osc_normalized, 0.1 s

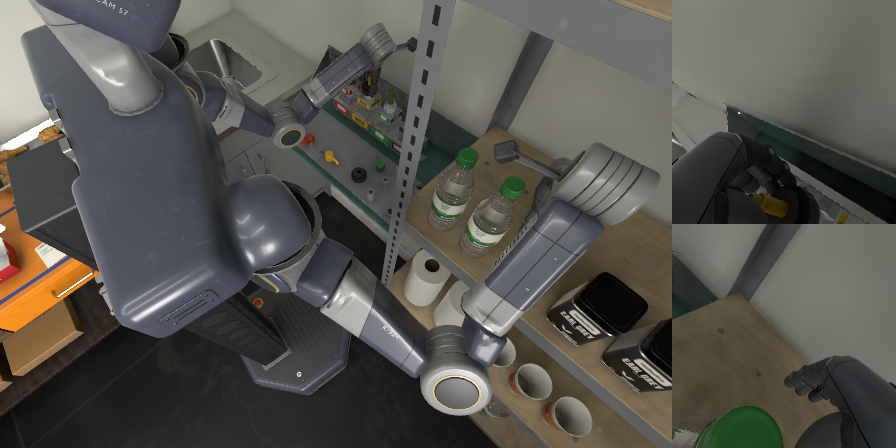R 493 -356 1230, 0 0 -100, 94 34 0, 96, tips 15 -12 123, 21 106 124, 4 106 125, -13 107 122, -28 104 102. L 597 249 1047, -1 0 -100, -38 -93 1, 39, tips 15 -17 124, 24 -72 125, 6 -71 125, -10 -43 56, -22 -41 51. Base. Camera 59 -432 1744, 23 43 -87, 82 -57 -7

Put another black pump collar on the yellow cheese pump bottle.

[0.000, 0.000, 0.000, 0.000, 0.000, 0.000, -1.00, 0.000, 0.000, 0.000, 0.000, 0.000, 0.000, 0.000, 0.000, 0.000, 0.000, 0.000, 0.000, 0.000, 0.000, 0.000, 0.000, 0.000, 0.000, 0.000, 0.000, 0.000, 0.51, 0.000, 0.000, 0.000, 0.000, 0.000, 0.000, 0.000, 0.000, 0.000, 0.000, 0.000, 0.000, 0.000, 0.000, 0.000, 0.000, 0.000, 0.000]
